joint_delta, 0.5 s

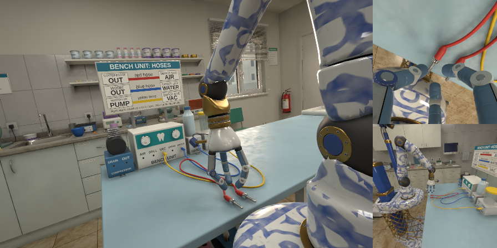R joints 23 6 31 138 -3 45 100, 312 34 63, -14 -1 -99, 0 -100 1, 25, tips 0 -20 147, 17 10 147, -18 11 147. Torso joints 497. Base. Camera -29 306 299, 89 -43 -16, -45 -88 -12

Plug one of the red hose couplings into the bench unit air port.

R518568525499434455546499t500500500i501500500m500500500
